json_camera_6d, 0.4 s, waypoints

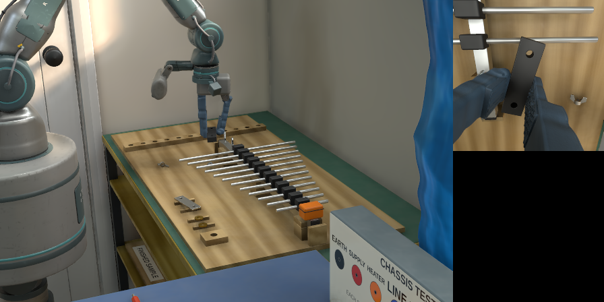R -49 -49 1928, 1 94 33, -100 2 -3, 22. Base. Camera 707, -5 -94 -33
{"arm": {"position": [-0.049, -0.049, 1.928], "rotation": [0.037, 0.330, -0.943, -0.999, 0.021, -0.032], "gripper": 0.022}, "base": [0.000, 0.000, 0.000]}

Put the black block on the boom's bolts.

{"arm": {"position": [0.000, -0.056, 1.935], "rotation": [0.317, 0.298, -0.900, -0.948, 0.139, -0.288], "gripper": 0.012}, "base": [0.000, 0.000, 0.000]}
